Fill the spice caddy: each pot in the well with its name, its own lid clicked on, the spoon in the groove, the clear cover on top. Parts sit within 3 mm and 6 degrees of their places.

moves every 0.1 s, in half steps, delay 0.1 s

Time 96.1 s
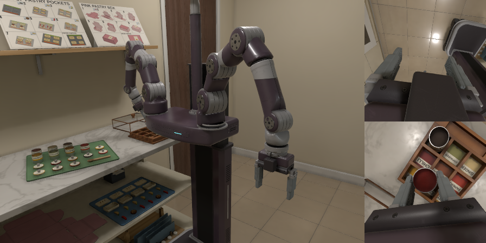C516 R441611656542591503507500400047e435500624 L570614431500600500429500570094e553498464

hold
hold
R523502500
R547506501500502500500
R555510501
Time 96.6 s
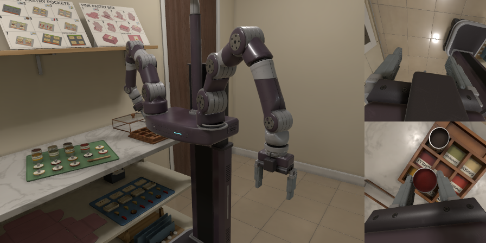C516 R445612656542591503507500400047e438500625 L570614431500600500429501570094e553498464

R552518501
R531526500
R508532500
R500534500e490522524 Le499500501
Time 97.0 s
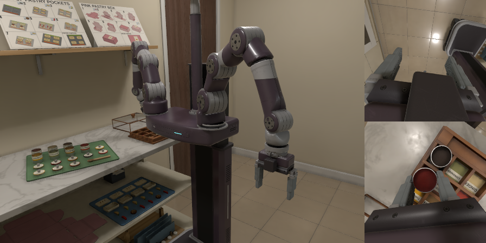C516 R454617656542591502506500400047e440503629 L571614431500600500429500570094e553498464

R500532500
R499530499
R499526499
R499514499
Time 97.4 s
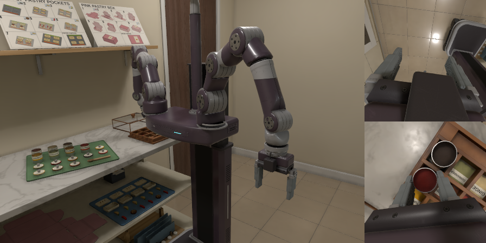C516 R454624656542591502506500400047e438508633 L570614431500600500429500570094e553498464

hold
hold
hold
R500504500499500501510
